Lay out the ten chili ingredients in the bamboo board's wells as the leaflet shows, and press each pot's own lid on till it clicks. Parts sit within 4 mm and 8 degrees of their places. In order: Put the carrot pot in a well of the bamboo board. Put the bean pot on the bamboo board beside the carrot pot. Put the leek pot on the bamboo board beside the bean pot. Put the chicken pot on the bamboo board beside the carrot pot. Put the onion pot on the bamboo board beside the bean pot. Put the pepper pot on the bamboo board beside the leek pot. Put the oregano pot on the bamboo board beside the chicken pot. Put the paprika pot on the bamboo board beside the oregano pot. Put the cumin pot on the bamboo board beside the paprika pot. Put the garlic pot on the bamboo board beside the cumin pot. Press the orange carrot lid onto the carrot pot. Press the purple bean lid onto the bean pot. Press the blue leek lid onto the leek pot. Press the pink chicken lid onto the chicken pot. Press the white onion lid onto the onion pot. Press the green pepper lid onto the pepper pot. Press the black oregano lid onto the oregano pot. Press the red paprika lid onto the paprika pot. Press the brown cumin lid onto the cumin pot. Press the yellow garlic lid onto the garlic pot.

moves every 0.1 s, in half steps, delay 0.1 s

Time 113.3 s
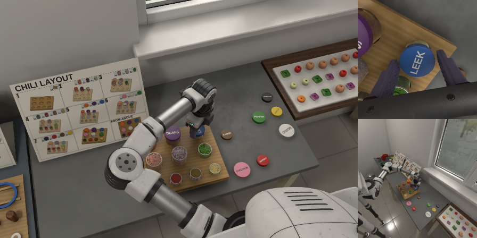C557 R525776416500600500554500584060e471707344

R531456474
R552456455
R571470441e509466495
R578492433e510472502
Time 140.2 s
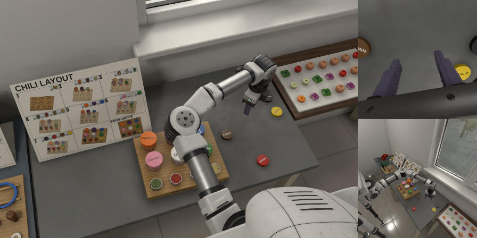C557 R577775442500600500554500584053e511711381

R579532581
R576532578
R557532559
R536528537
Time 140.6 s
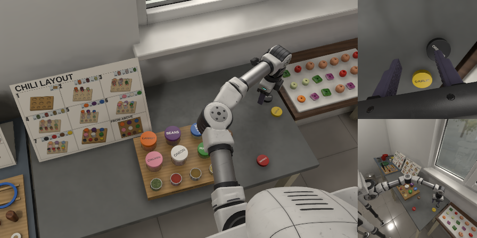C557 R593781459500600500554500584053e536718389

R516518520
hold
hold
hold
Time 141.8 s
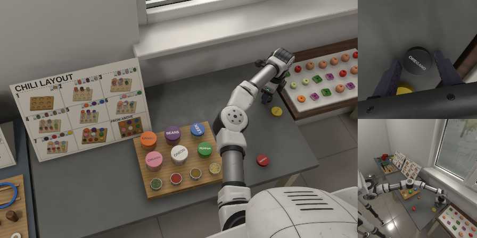C557 R598790464500600501554499584053e545724390

R500500500500500500479
hold
hold
hold
hold
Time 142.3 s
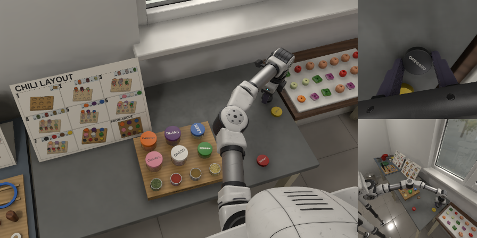C557 R598790464500600501554499584043e545724390

hold
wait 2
R491490492
R476480479
R453468458
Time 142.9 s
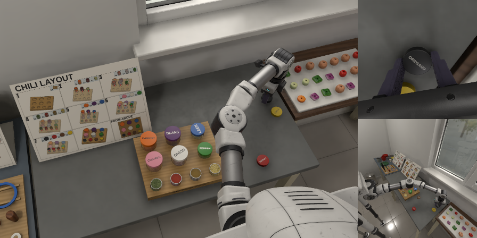C557 R597788463500600501554499584042e544724390

R435462442
R422462432
R419462429
R420466427
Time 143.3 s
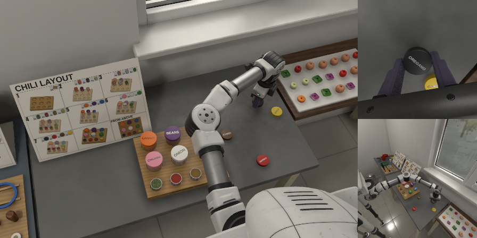C557 R583781451500600502554498584042e523717386

R420466427
R418468426
R418468426
R418470426e419466435
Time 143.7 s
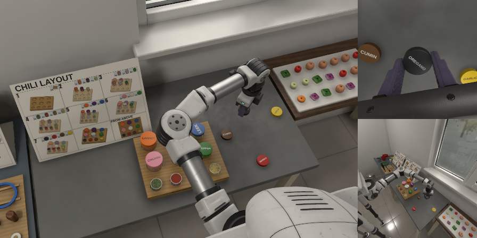C557 R567775436500600502554498584042e502710377

R418472426
R418474428
R418474428
R418474428
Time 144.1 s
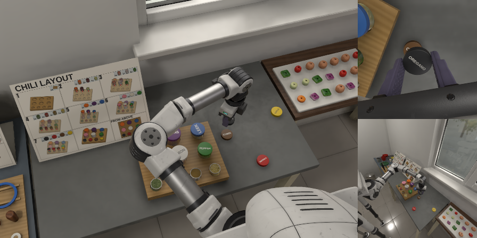C557 R550769422500600502554499584042e485704362

R416476425
R416478425
R416480425
R418480426
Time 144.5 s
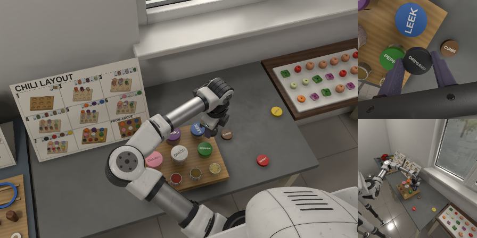C557 R533764406500600502554499584042e472701343

R418482426
R416484427
R416488427
R416492425
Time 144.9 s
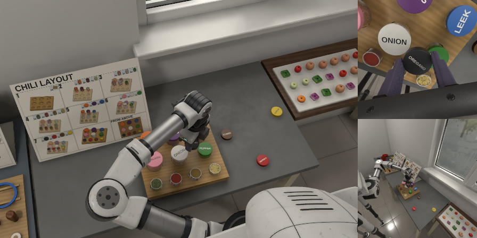C557 R516761391500600502554499584042e463701321

R416496425
R416502425
R418510428
R422526432
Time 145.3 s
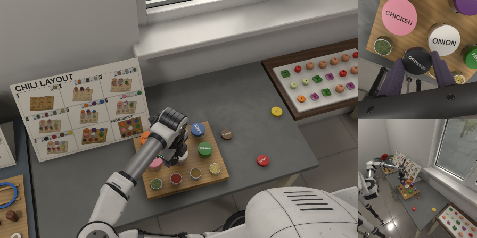C557 R499760376500600502554499584042e460704297

R433540439
R456546460
R478540480
R492526492
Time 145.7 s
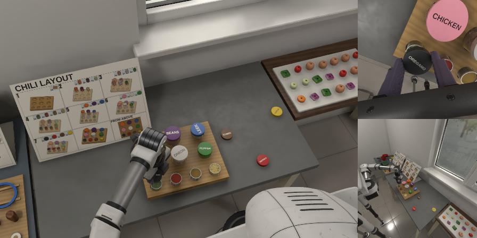C557 R487768366500600501554499584042e460711279

hold
hold
hold
R508508497
R512518492
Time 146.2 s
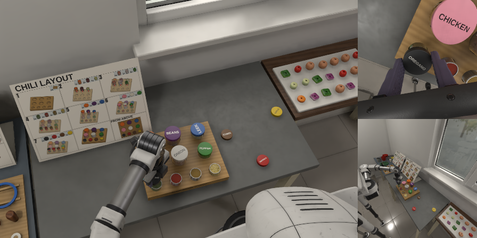C557 R487770365500600501554499584042e460713278

R509526493
R503528497
R503526499
R500522500
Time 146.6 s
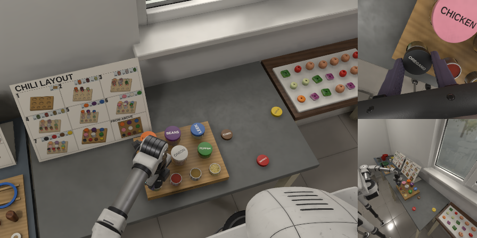C557 R488775364500600501554499584042e460715277

R500518500
R500516500
R500514500
R500516500
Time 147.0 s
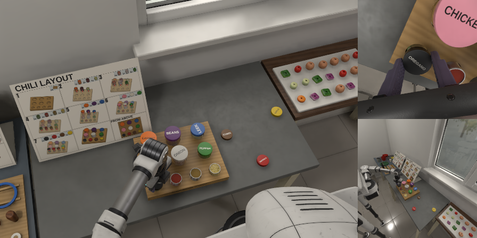C557 R489779364500600501554499584042e460716277

R500516500
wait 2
R500508500
R502502501498500499514
R502500501498500499509
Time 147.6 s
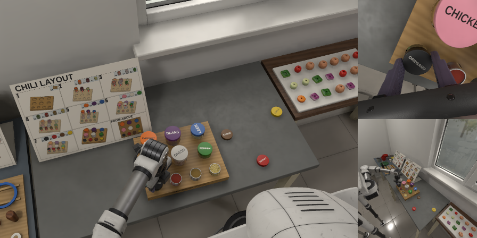C557 R488779364499600501554499584042e460716277

hold
hold
hold
hold
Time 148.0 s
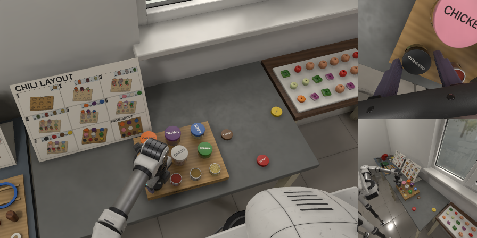C557 R489779364500600500554500584051e460716278

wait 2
R498484499
R504468502500500500503
R529460508
R560462517
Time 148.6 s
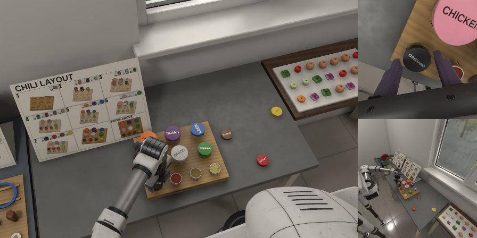C557 R489776364500600500554500584051e460715278

R585472525
R599482529
R604492531
R607498530
